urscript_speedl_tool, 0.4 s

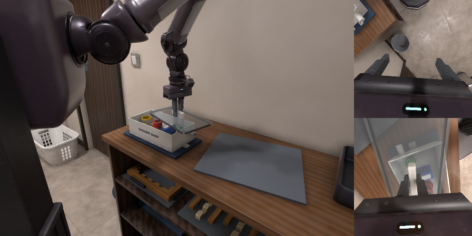R 2 301 778, 0 100 0, -81 0 -58, 15. L -479 139 926, 0 100 0, -99 0 -15, 110. Base. Camera 442, 0 38 92, 100 0 0

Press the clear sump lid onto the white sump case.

speedl(in_tool([-0.169, 0.086, 0.025, 0.00, 0.00, -0.53]), a=5) # right
rq_move(255) # right
speedl(in_tool([-0.001, 0.000, 0.000, 0.00, 0.00, 0.00]), a=5) # left
rq_move(0) # left
set_base([0.000, 0.000, 0.000])
